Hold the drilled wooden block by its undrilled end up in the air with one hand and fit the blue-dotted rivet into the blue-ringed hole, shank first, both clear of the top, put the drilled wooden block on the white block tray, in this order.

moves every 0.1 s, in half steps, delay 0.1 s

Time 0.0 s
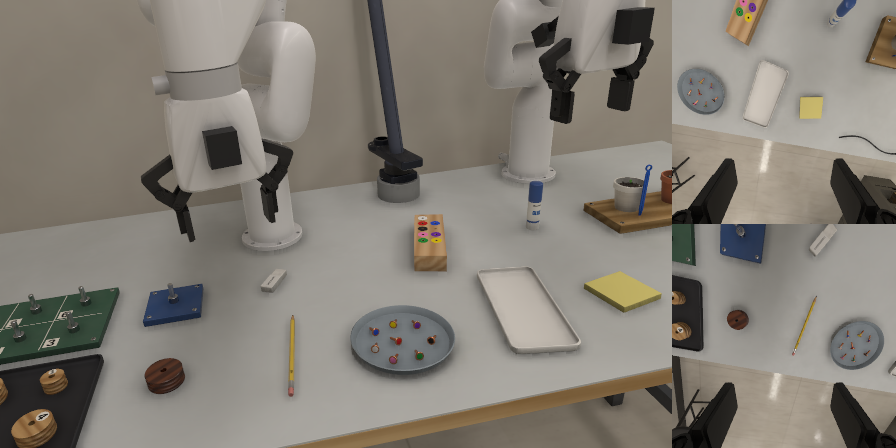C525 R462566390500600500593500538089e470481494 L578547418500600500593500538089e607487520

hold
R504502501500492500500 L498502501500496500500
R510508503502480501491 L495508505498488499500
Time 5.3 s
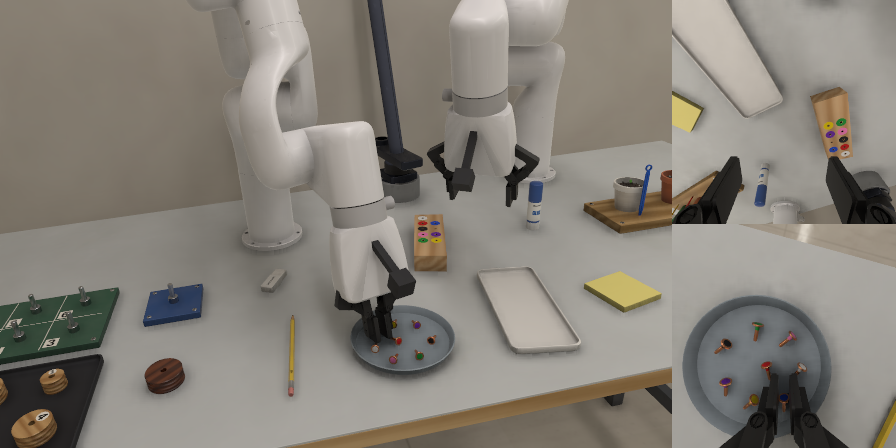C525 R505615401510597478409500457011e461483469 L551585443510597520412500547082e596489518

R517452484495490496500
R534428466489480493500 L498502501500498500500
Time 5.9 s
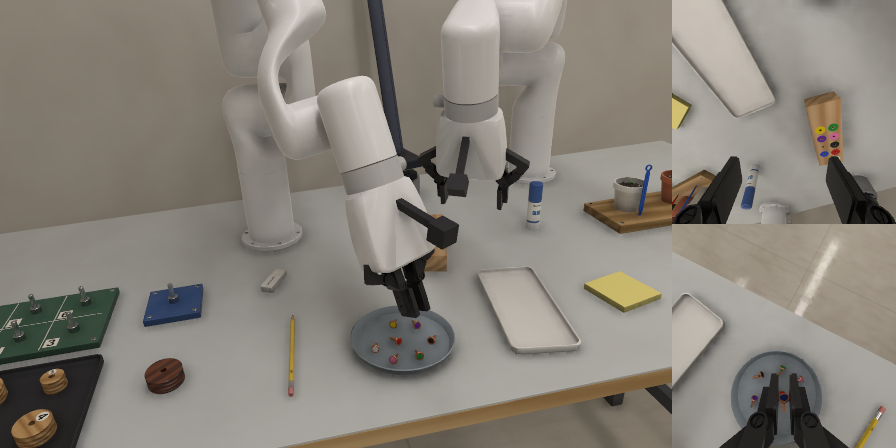C525 R521594386531590471428502431011e460481474 L544589446508597522406500535082e593491516

R585436417480450474500 L425572533504460499500
R583440423485454473500 L444574524502470499500
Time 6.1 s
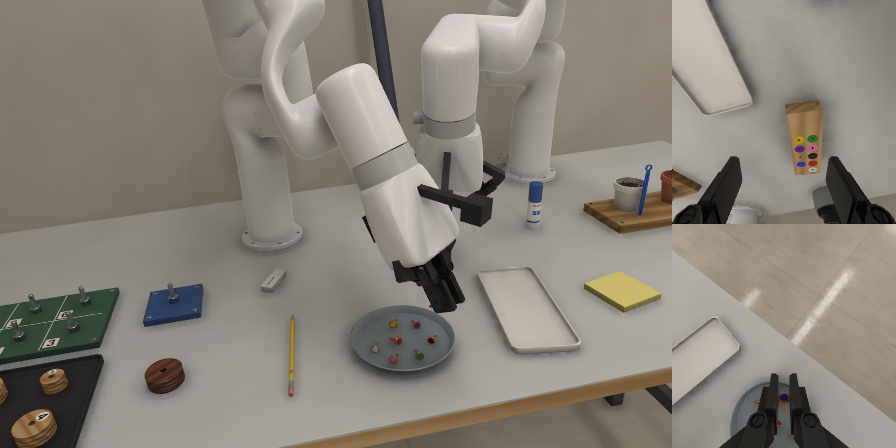C525 R528588380541586470438503422011e458482470 L537595449506597525403500523082e592492515

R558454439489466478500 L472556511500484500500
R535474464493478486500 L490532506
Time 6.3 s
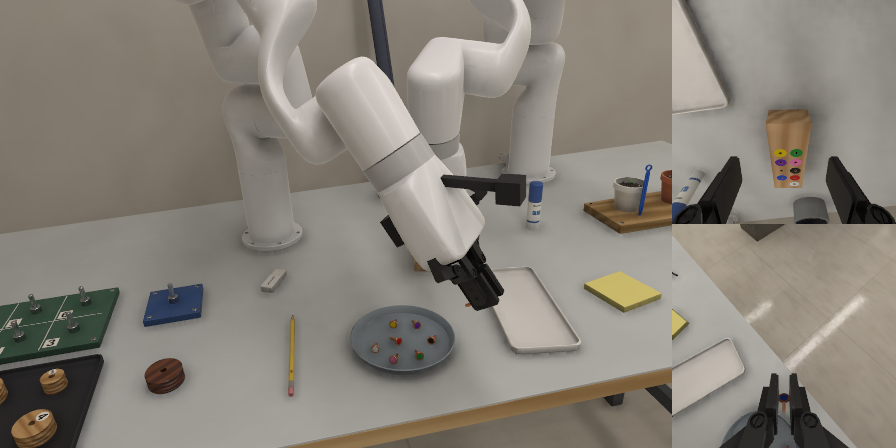C525 R536582372553581473451503413011e453486461 L532602452504596526401501514082e589495512

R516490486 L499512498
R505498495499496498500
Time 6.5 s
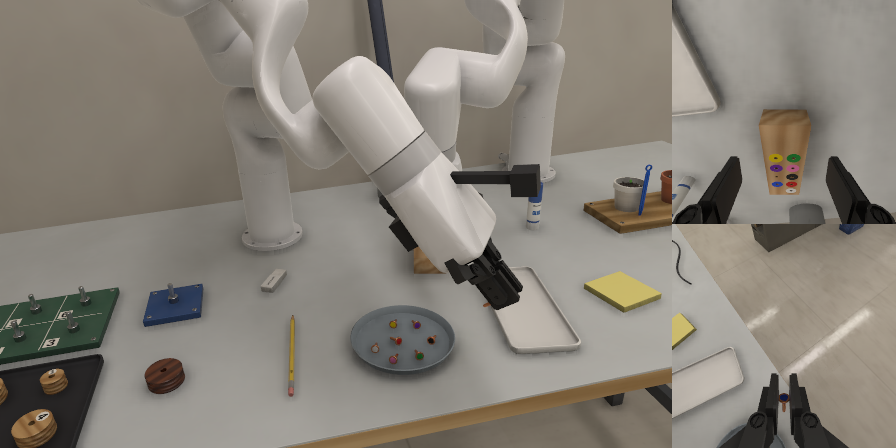C525 R539580369558578475457503410011e449488456 L532604452504597526401500513082e588496511

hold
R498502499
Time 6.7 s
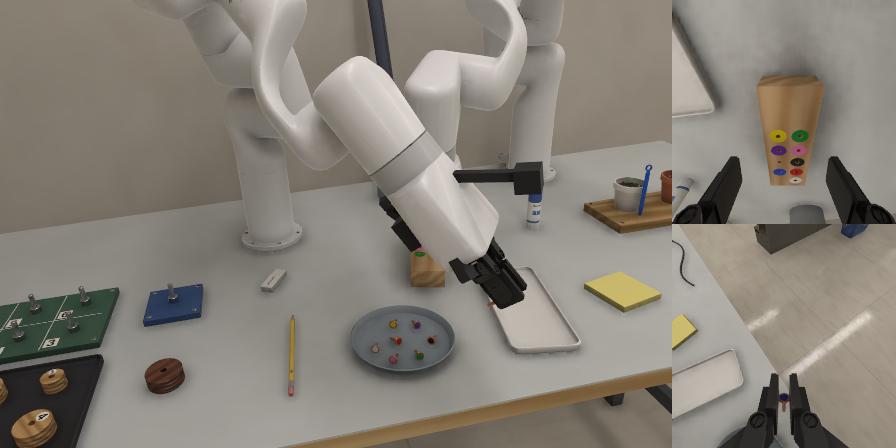C525 R539580368558578475458503409011e448489455 L532605452504597526401500513082e588496511

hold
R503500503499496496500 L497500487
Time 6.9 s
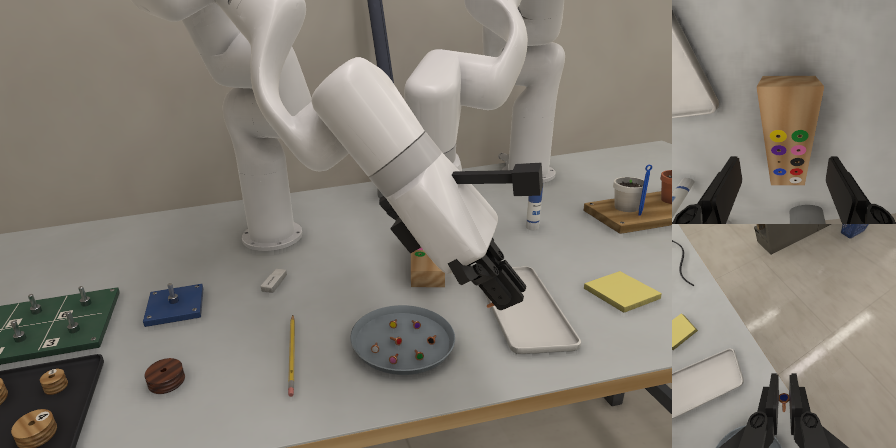C525 R539580368558578476458503409011e448489455 L532605452504597526401500513082e588496511

R507496504498486491500 L492500467
R511494507498476485500 L487500447
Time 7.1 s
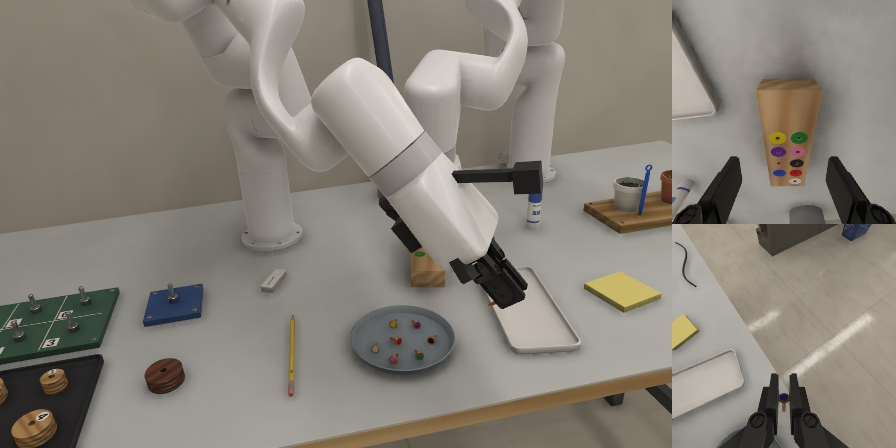C525 R539580369561576477461504408011e446490453 L531605449503597525401500513082e587498509

R518488509498468479500 L485500440
R515490506499472481500 L486500451
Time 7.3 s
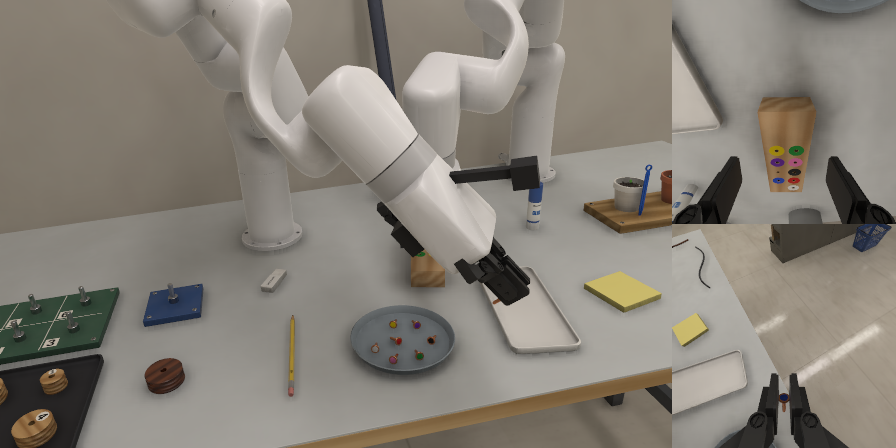C525 R541579370568571484472505404011e439494450 L529605443504597526401500514082e586502505

L493502473
R504496501501494496500
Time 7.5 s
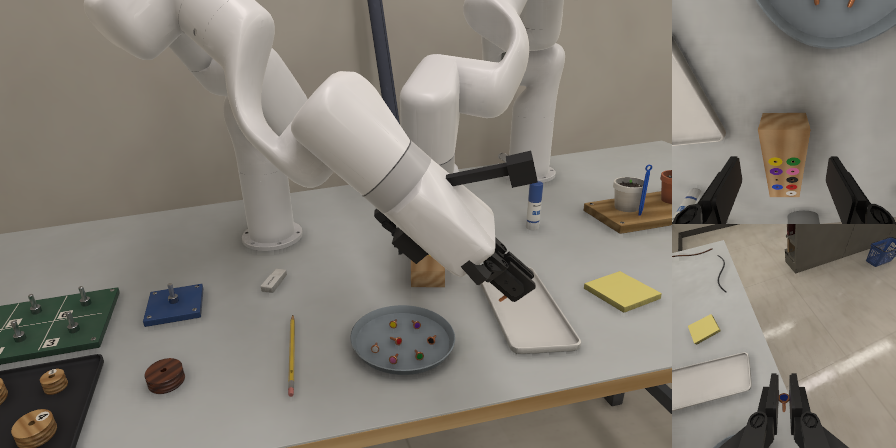C525 R542578370572568488478505403011e437496448 L529605440504597526401500513082e585504504

hold
hold
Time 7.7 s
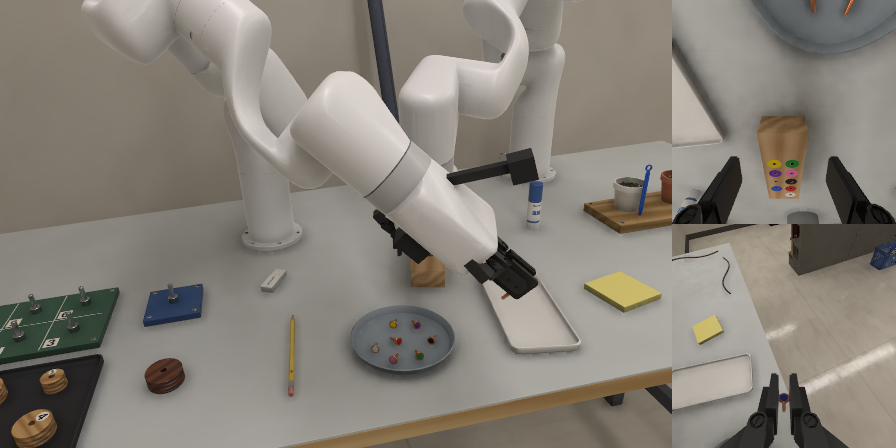C525 R542578370573568489479506402011e435498447 L528605439504597526401500514082e585505503

L502500501
hold
hold
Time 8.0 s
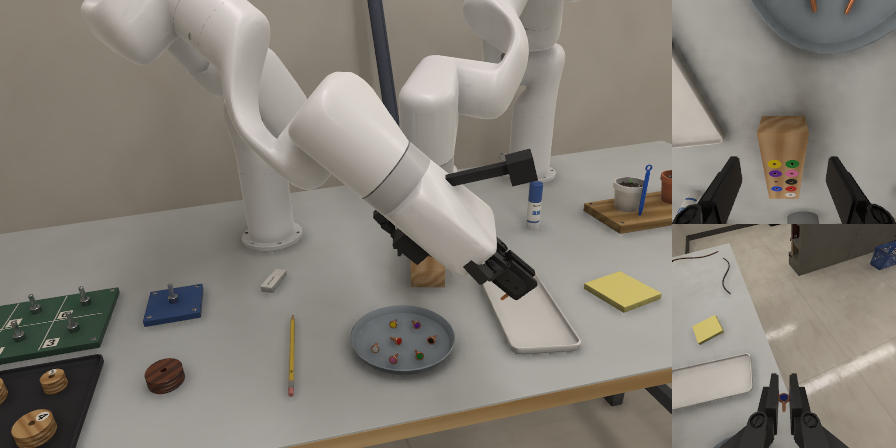C525 R542578370573568489479506402011e435498447 L528605439504597526401500514082e585504503

hold
L500508500
L500518500
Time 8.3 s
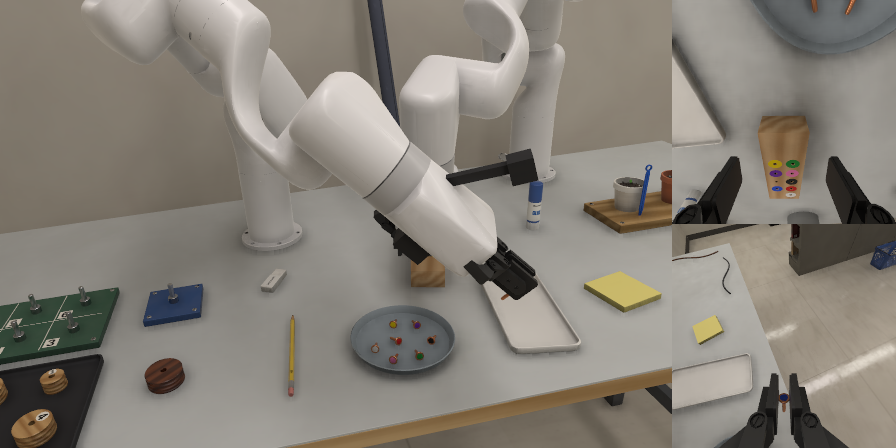C525 R542578370573568489479506402011e435498447 L528605439503597525401500513082e585504503

L502534501
L502542499
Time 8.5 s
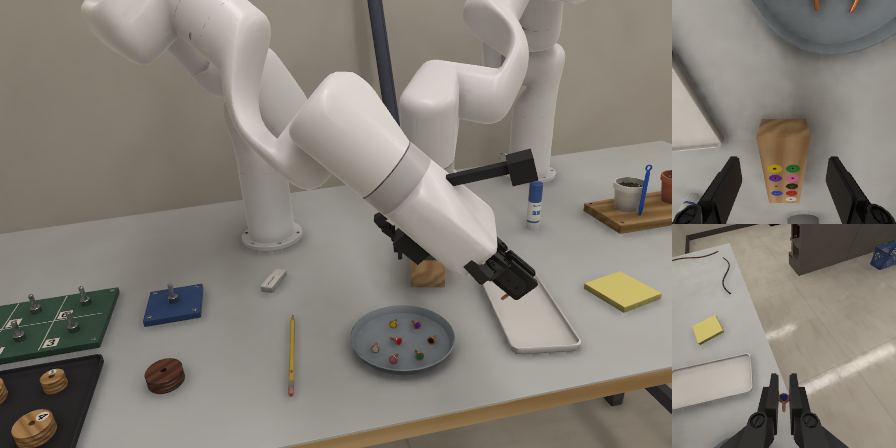C525 R542578370573568489479506402011e435498447 L528608439504597526401500514082e585505503

L502542501500498500500
L500536500500498500460
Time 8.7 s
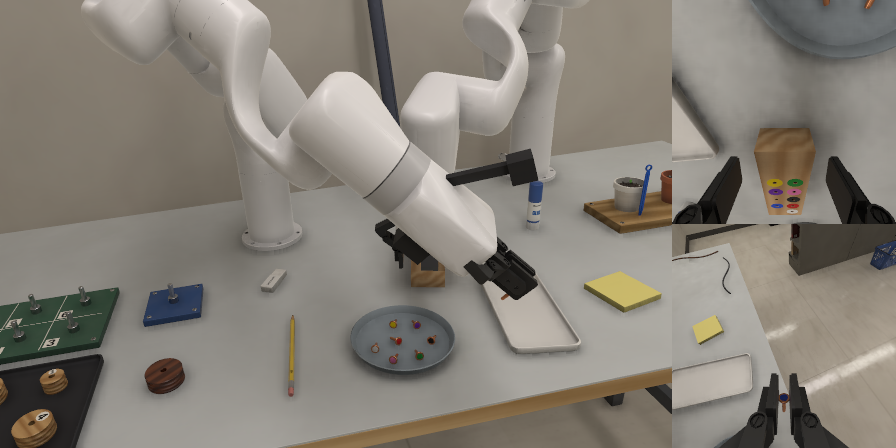C525 R542578370573568489479506402011e435498447 L529612439504597526401500513082e584507502

L498520499500500500460
L498508499500500500460
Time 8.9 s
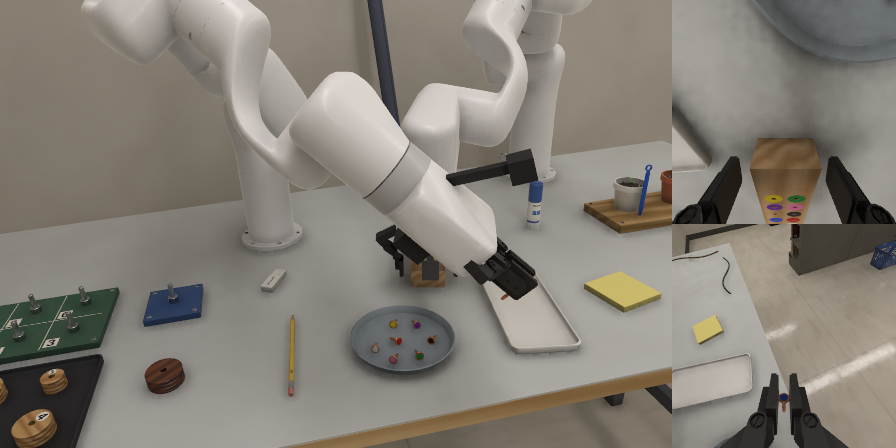C525 R542578370573568489479506402011e435497447 L529615439504596526401500513082e584508500

hold
L500500500500500500460
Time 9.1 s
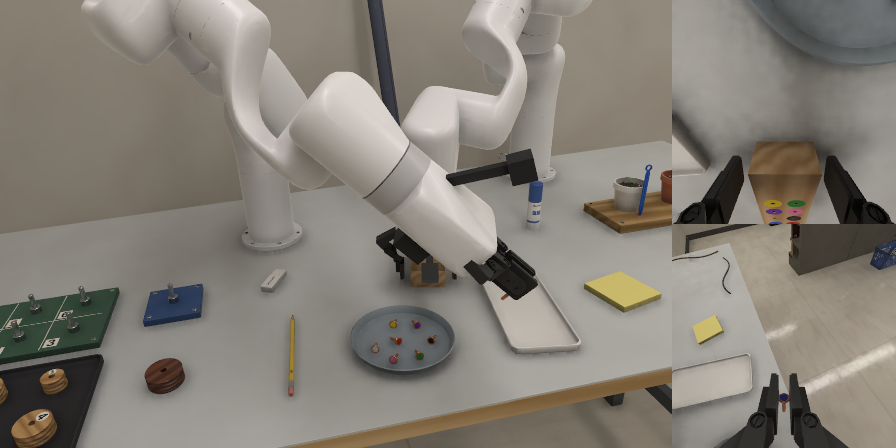C525 R542578370573568489479506402011e435497447 L529616439504596526401500513076e583509500

L502500501500500500462
hold
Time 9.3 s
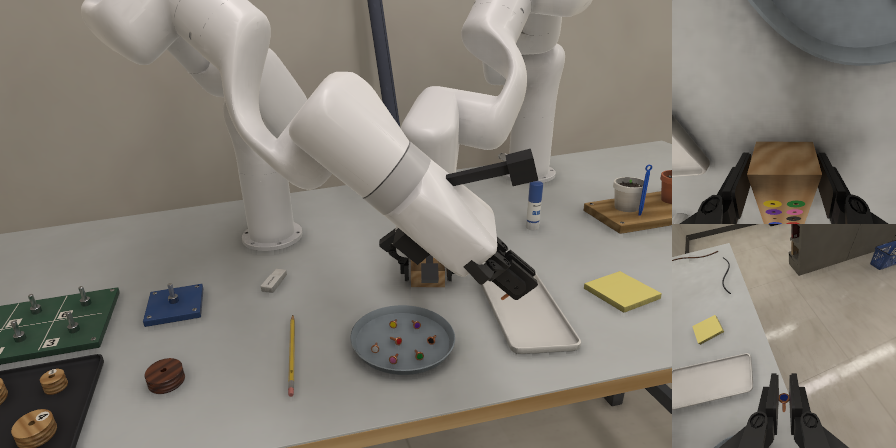C525 R542578370573568489479506402011e435498447 L529616439504596526401500513059e583509500

hold
hold
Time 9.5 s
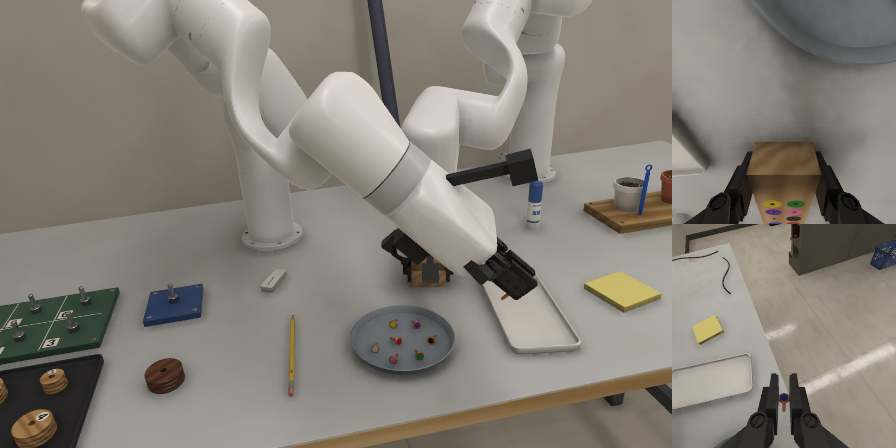C525 R542578370573568489479506402011e435498447 L529616439504596526401500513056e583509500

hold
hold
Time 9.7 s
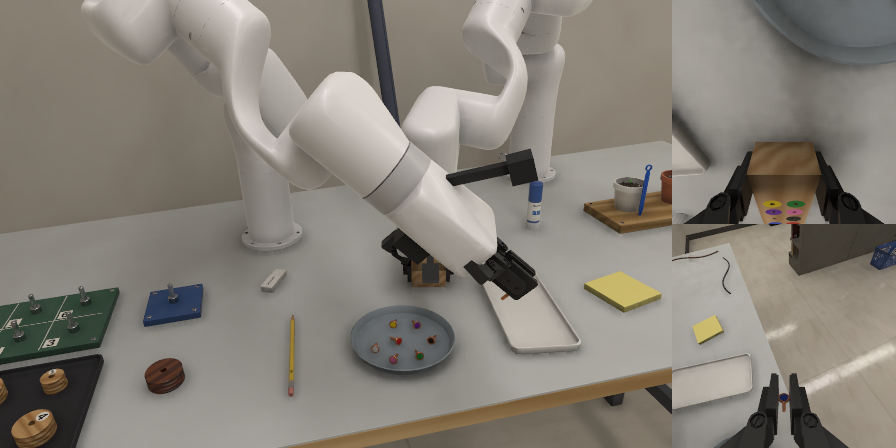C525 R542578370573568489479506402011e435498447 L529616439504596526401500513056e583509500

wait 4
L498496499
L498490499
L500470500500504500500
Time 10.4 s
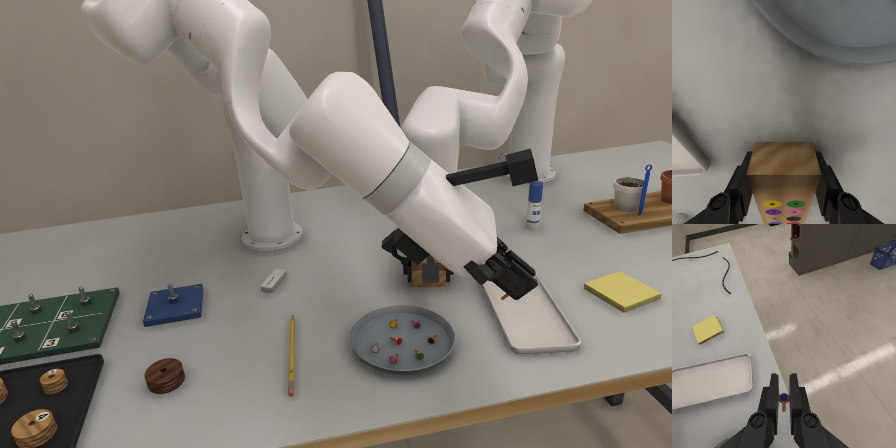C525 R542578370573568489479506402011e435498447 L529616439504597526401500513056e583508500

L501448498498510499500
L504434495498528499500
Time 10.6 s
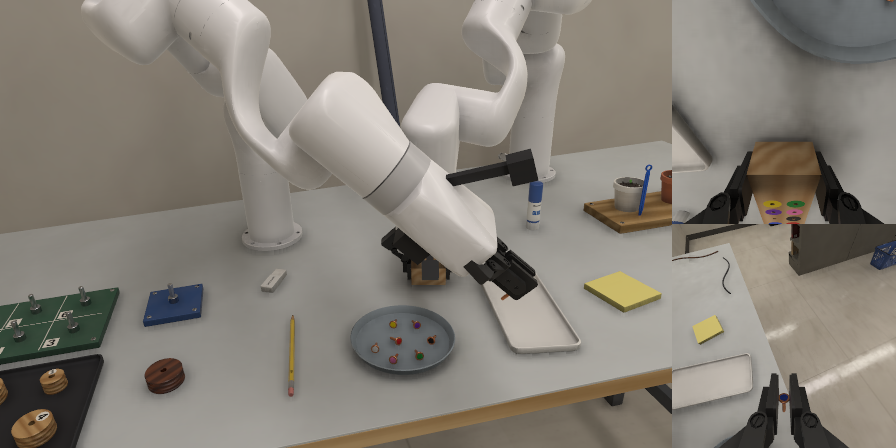C525 R542578370573568489479506402011e435498447 L529612439504597525401500515056e584506502

L506436491497544497500
L511450491495560495500
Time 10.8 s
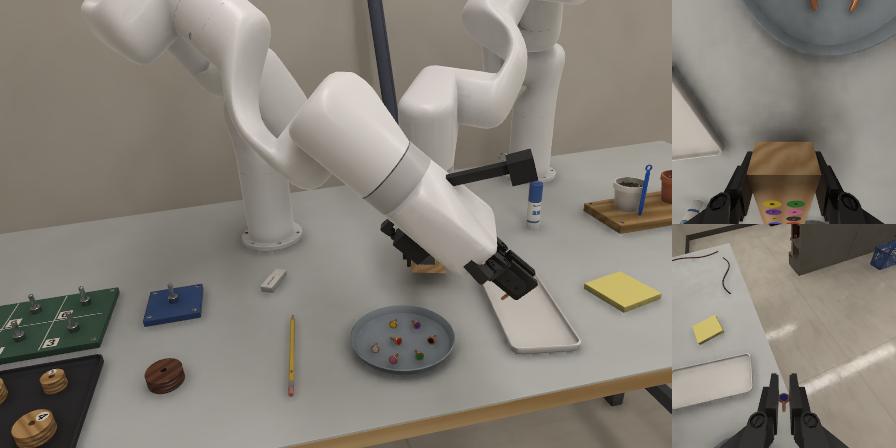C525 R542578370573568489479506402011e435498447 L529607439506597524402500522056e584505503

L509464488495568495500
L509476490495572496500
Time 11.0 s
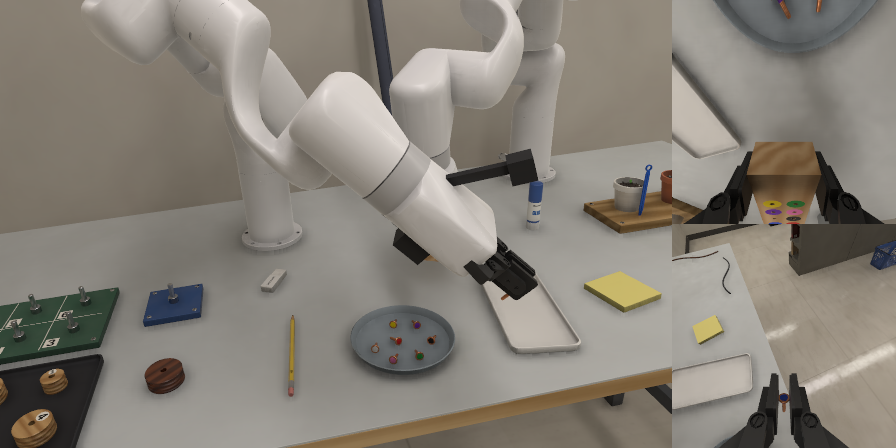C525 R542578370573568489479506402011e435498447 L530601437514597518412503548056e584503505

L510478486492570498500
L511476484490572499500
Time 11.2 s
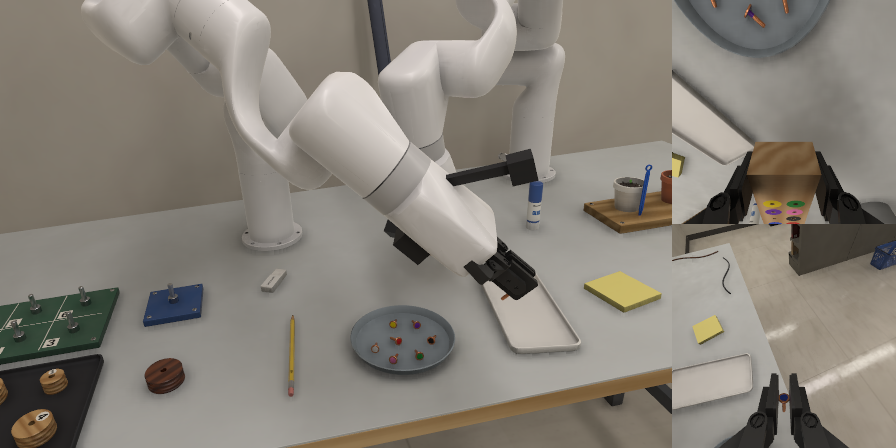C525 R542578370573568489479506402011e435498447 L531599436518598512427505569056e585501506

L509480488492572498500
L509480488492570500500
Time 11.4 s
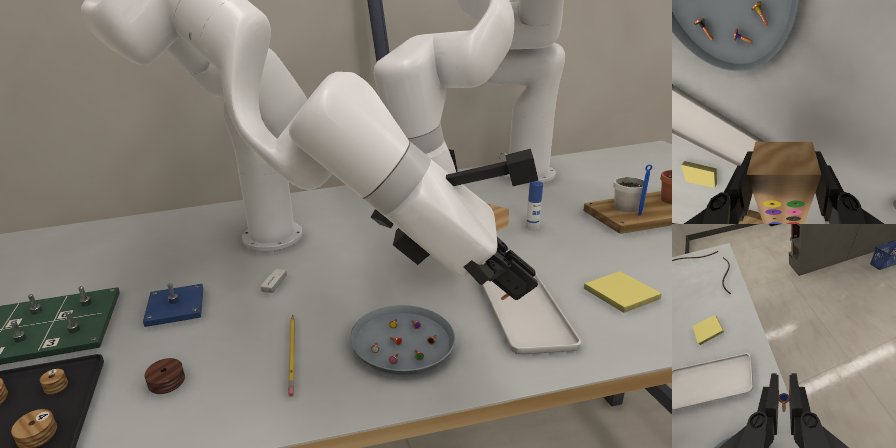C525 R542578370573568489479506402011e435498447 L532596435521598503448508585056e586499509

L510478486493570502500
R503498505501498498500 L509478488493570502500
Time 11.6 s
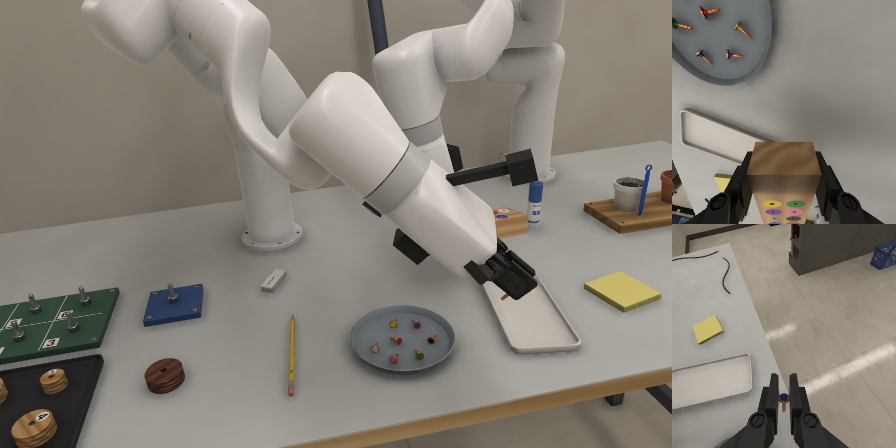C525 R542578370573568489479506402011e435498447 L533594433520598495471511595056e589496511

R507498514500492494500 L508478488493572502500
R516496542501472482500 L507480489495572505500
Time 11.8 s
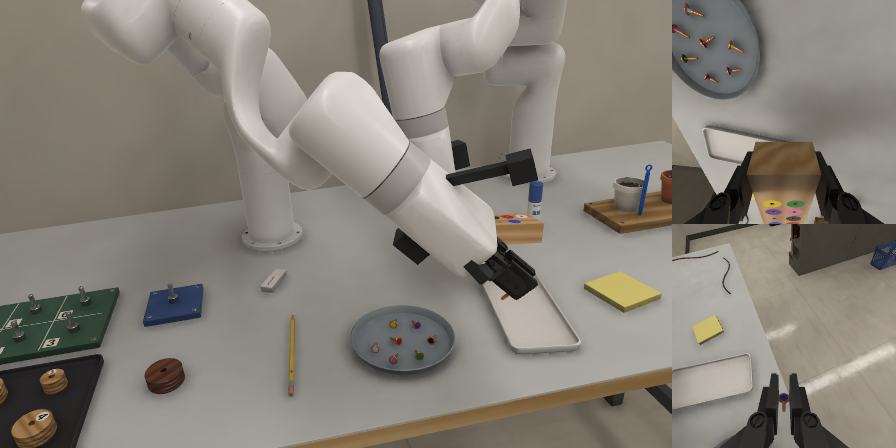C525 R542577370573568489479506402011e435498447 L534593432518598489490512599056e590494512

R528490572505452468500 L508478488496570507500
R535484599512436458500 L509480488496572507500
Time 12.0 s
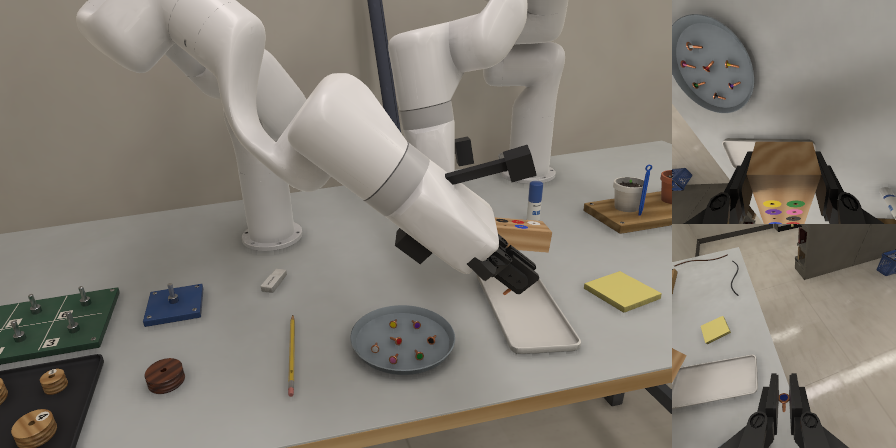C525 R544577374577564495488507401011e431501445 L535591431513598483516515598056e593492515

R543476615516426450500 L508478488496570507500
R537480609519428453500 L506482491496562505500
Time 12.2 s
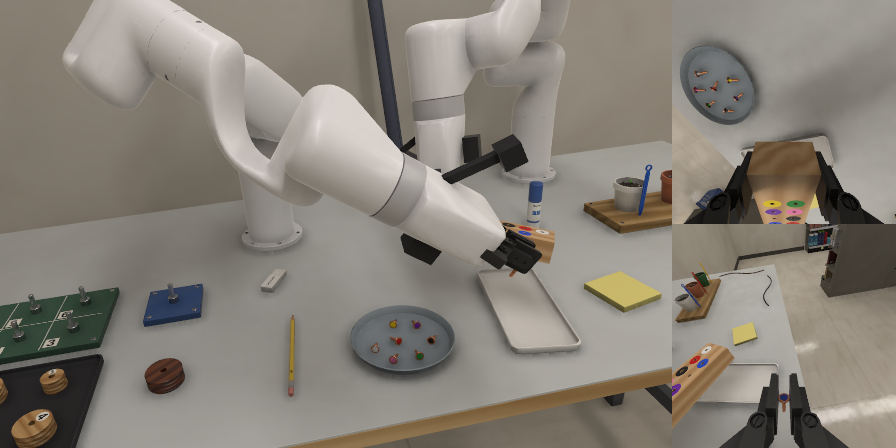C525 R548576384584552514511510401011e423510440 L535589430505598479541517590056e597490517

R532488598523434461500 L505482491498554506500
R518500563517456476500 L504490495499536504500
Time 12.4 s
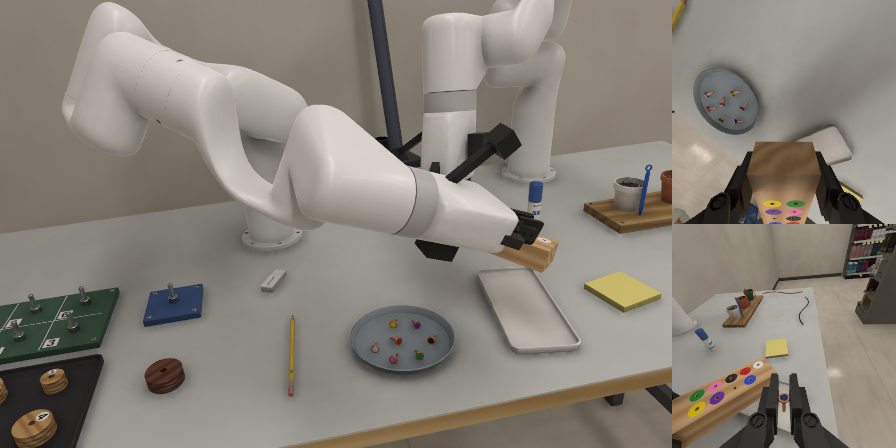C525 R552573395585536538537512408011e420522434 L536587429497597477560520577056e600489519

R506514533510476486500 L504492495499518502500
R498516508
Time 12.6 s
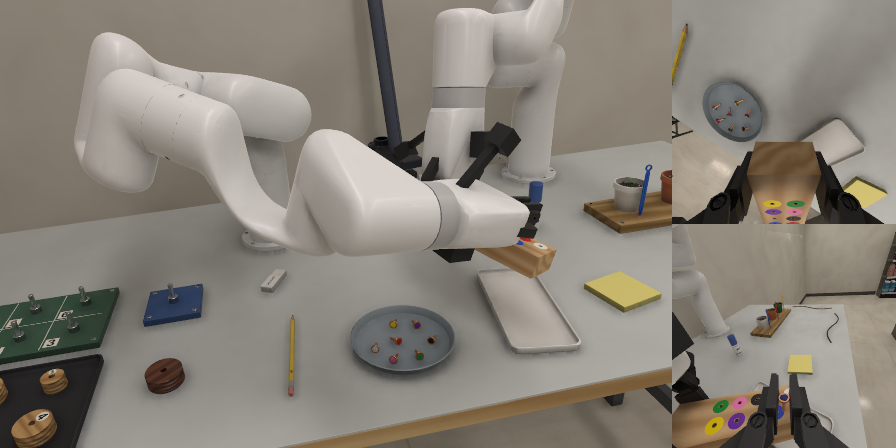C525 R554573403580525555554513417011e422530429 L537585428492597478571521568056e602488519

R499516504502496499500
hold
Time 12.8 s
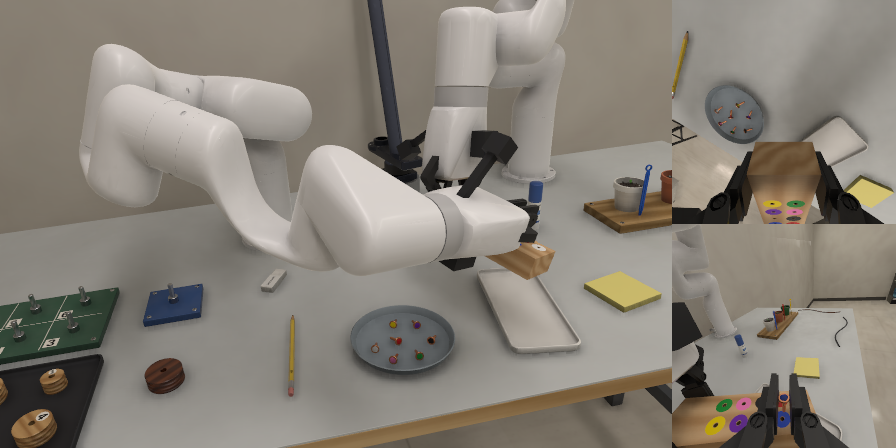C525 R554575404578522558557513419011e422533428 L536585428491597479572521566056e602488519

R498504499
R498500499
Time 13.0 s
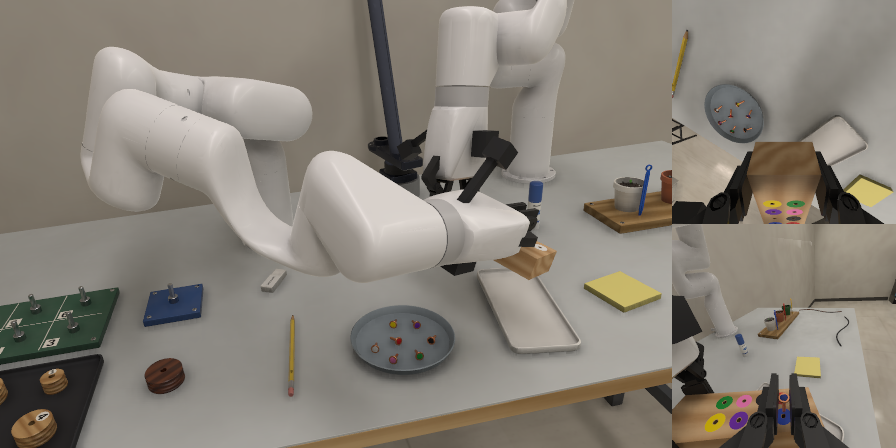C525 R554576404578522559557514419011e423534428 L537585428491597479572521566056e602488519

hold
hold
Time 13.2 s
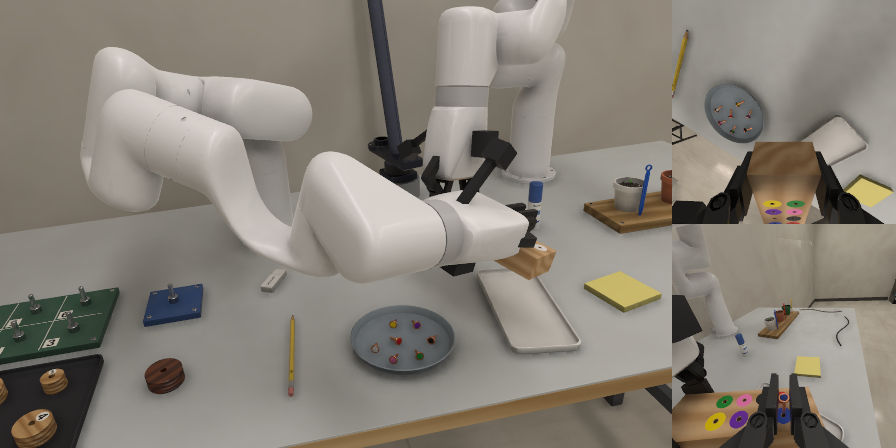C525 R554576404578522559557513419011e422533428 L537585428491597479572521566056e602488519

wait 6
R500502500
R499504502
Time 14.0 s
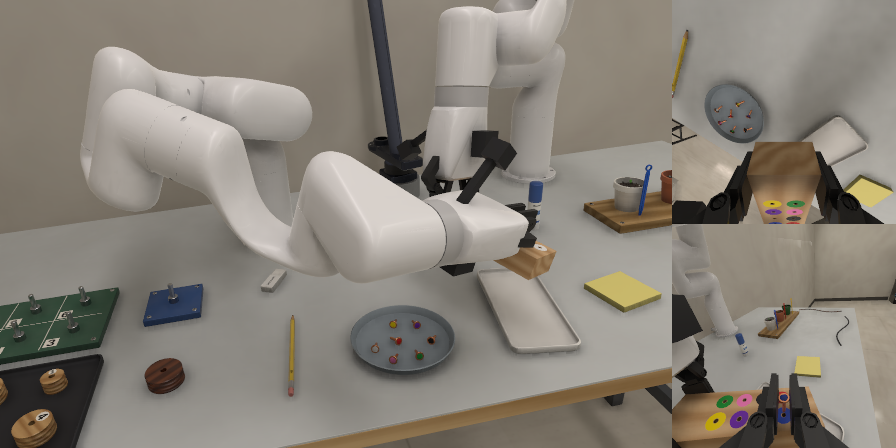C525 R554576404578522559557513419011e422533428 L537585428491597479572521566056e602488519

R499506502502500501500
R498508501
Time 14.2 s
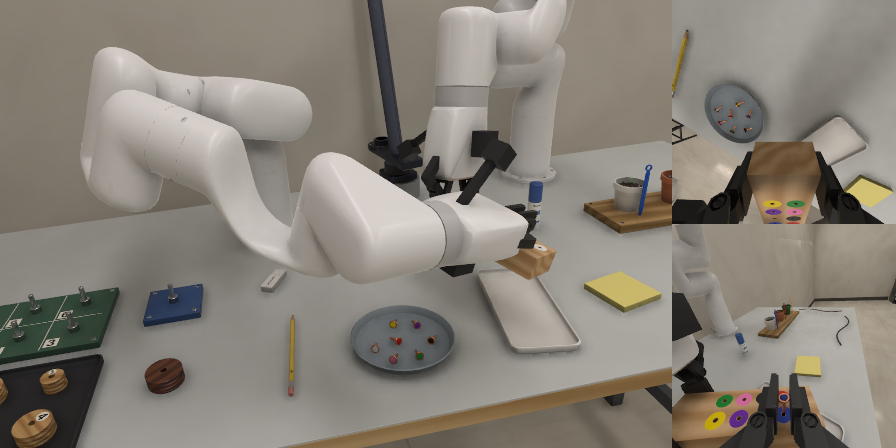C525 R554576404578522559557513419011e422534428 L537585428491597479572521566056e602488519

R498510499
R498510499
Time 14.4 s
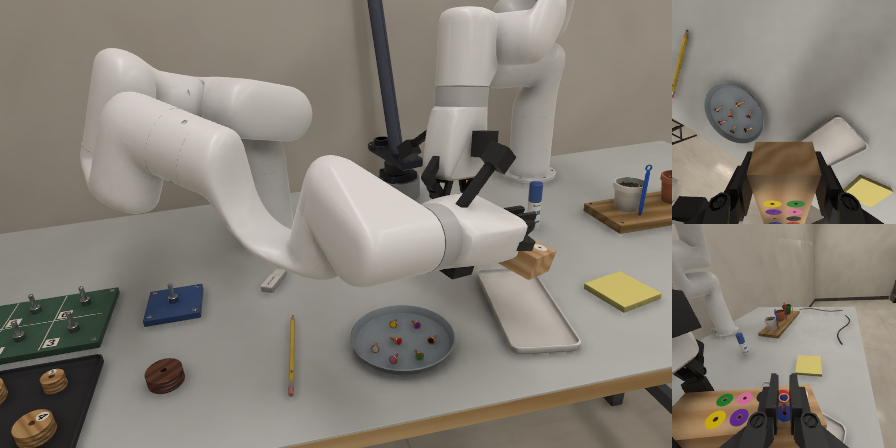C525 R553577404578522559557514419011e422534428 L537585428491597479572521566056e602488519

R498510499
R496512499
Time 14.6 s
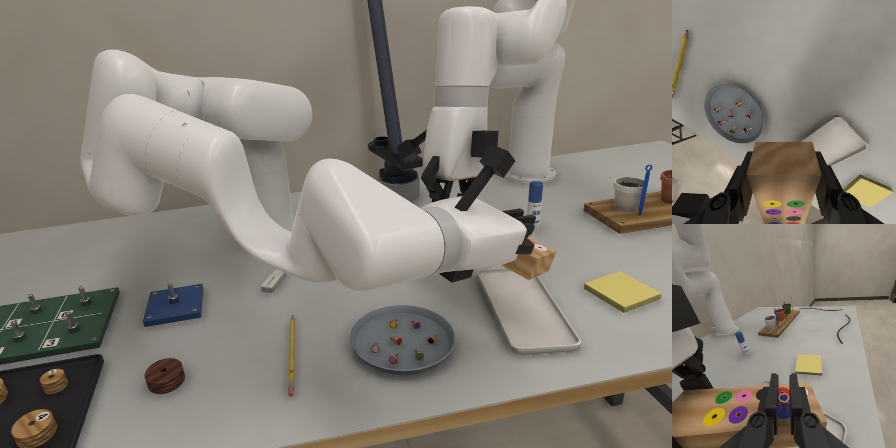C525 R553579404578522559557514419011e422535428 L537585428491597479572521566056e602488519

R496512499
R496512499
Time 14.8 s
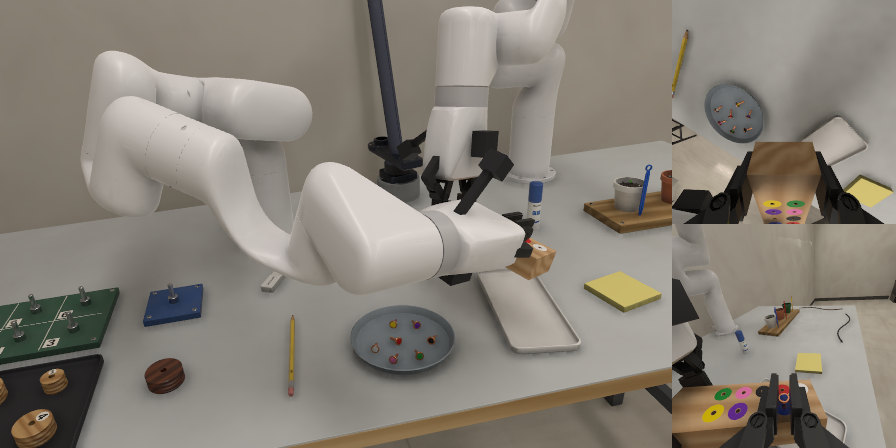C525 R553580404578522559557514419011e422535428 L537585428491597479572521566056e602488519

R498508499
R498506501
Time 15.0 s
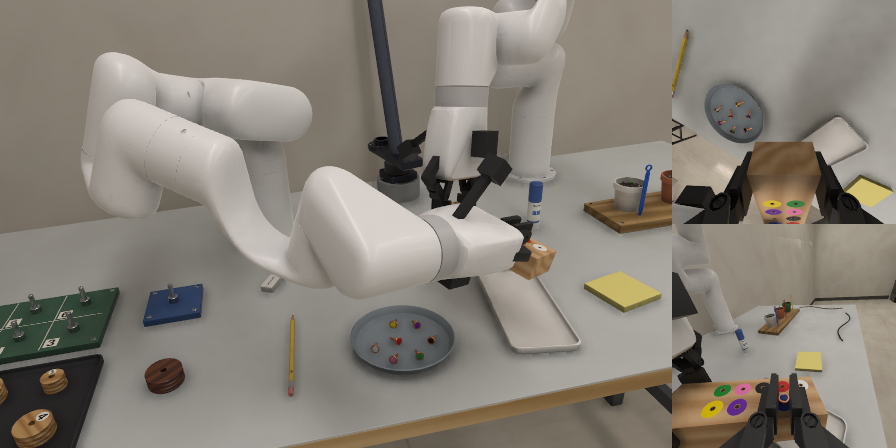C525 R552581404578522559557514419011e422535427 L537585428491597479572521566056e602488519

hold
R500502500
